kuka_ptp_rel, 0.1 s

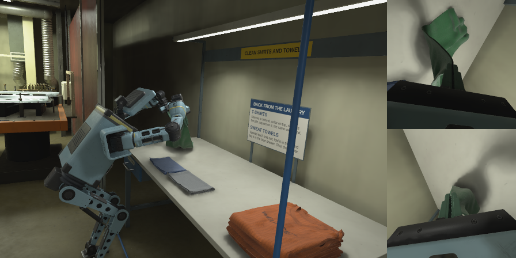R joints 137 25 -60 85 -104 103 143, 625 -123 1050, 47 15 -87, -88 -2 -48, 3. L joints 145 30 -72 86 -93 93 -35, 622 124 1048, 46 -21 -87, 88 0 47, 2. Torso joints 243. Base. Camera -325 -1834 1404, 50 84 -20, 86 -50 6

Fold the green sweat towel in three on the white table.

R: PTP_REL {A1 0.01, A2 0.00, A3 0.05, A4 0.03, A5 0.01, A6 0.12, A7 0.23}
R: GRIP(6.0)
L: GRIP(0.0)
